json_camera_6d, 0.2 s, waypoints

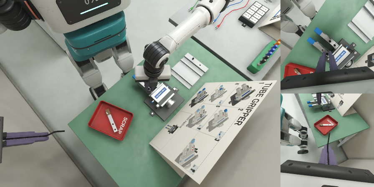R -342 153 532, 53 15 83, 25 91 -32, 4. L 41 -25 690, -2 35 94, 100 -4 4, 13. Base. Camera 703, 3 -34 -94
{"right": {"position": [-0.342, 0.153, 0.532], "rotation": [0.809, -0.382, -0.447, 0.252, 0.912, -0.323], "gripper": 0.004}, "left": {"position": [0.041, -0.025, 0.690], "rotation": [-0.051, -0.938, 0.344, 0.998, -0.040, 0.040], "gripper": 0.013}, "base": [0.000, 0.000, 0.000]}

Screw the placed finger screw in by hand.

{"right": {"position": [-0.342, 0.153, 0.533], "rotation": [0.809, -0.382, -0.447, 0.252, 0.912, -0.324], "gripper": 0.000}, "left": {"position": [0.040, -0.025, 0.691], "rotation": [-0.469, -0.833, 0.294, 0.883, -0.433, 0.181], "gripper": 0.013}, "base": [0.000, 0.000, 0.000]}
